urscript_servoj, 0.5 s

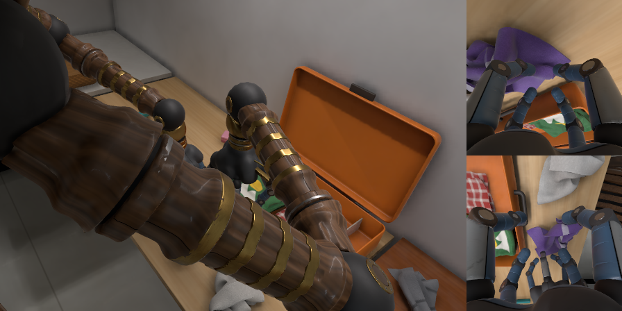R joints 46 54 -99 118 54 -99 -62, 523 -87 208, 0 0 -100, -70 72 0, 89, tips 0 -54 179, 54 0 179, 0 54 179, -54 0 179. L joints 54 58 -121 112 41 -70 -7, 524 122 73, 14 -10 -98, -15 98 -12, 50, tips 0 35 179, 35 0 179, 0 -34 179, -34 0 179. Torso joints 499. Base. Camera 69 -548 850, 54 58 -61, 77 -63 8
servoj([0.7975, 0.9401, -1.7263, 2.0590, 0.9347, -1.7349, -1.0872]) # right
rq_move(138) # right
set_thumb([0.000, -0.054, 0.179]) # right
set_index([0.054, 0.000, 0.179]) # right
set_middle([0.000, 0.054, 0.179]) # right
set_ring([-0.054, 0.000, 0.179]) # right
servoj([0.9409, 1.0183, -2.1109, 1.9629, 0.7242, -1.2270, -0.1241]) # left
rq_move(190) # left
set_thumb([0.000, 0.035, 0.179]) # left
set_index([0.035, 0.000, 0.179]) # left
set_middle([0.000, -0.034, 0.179]) # left
set_ring([-0.034, 0.000, 0.179]) # left
set_torso([0.499])
set_base([0.000, 0.000, 0.0000])

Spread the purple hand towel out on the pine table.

set_thumb([0.000, -0.055, 0.179]) # right
servoj([0.9394, 1.0059, -2.1202, 1.9374, 0.7133, -1.2085, -0.1294]) # left
rq_move(191) # left
set_index([0.034, 0.000, 0.178]) # left
set_base([0.000, 0.000, 0.0001])
